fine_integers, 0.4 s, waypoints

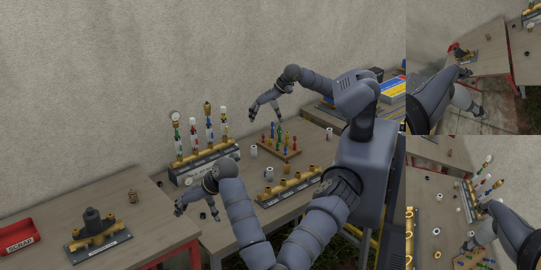R 461 -271 274, 0 1 -100, 94 34 0, 96, tips 15 -12 123, 21 106 124, 4 106 125, -13 107 122, -28 104 102. L 438 373 284, 0 0 -100, -100 0 0, 96, tips 15 12 123, 21 -106 124, 4 -106 125, -13 -107 122, -28 -104 102. Base. Camera -111 1276 1173, 43 -75 -50, -89 -45 -8
46148,-27069,27392,-17971,-25662,-154,9600,1500,-1208,12305,2111,10568,12423,395,10636,12531,-1254,10674,12161,-2816,10439,10221,43832,37282,28401,22209,-22190,-18,9600,1503,1197,12309,2111,-10565,12424,395,-10619,12530,-1256,-10691,12154,-2813,-10438,10221,0,0,0

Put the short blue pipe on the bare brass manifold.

46119,-27057,27403,-17973,-25669,-144,9600,1492,-1200,12307,2113,10562,12425,393,10631,12533,-1256,10666,12164,-2816,10434,10224,43805,37296,28429,22222,-22198,-3,9600,1503,1197,12309,2111,-10564,12424,395,-10618,12530,-1256,-10691,12154,-2813,-10438,10222,-1,0,-2380
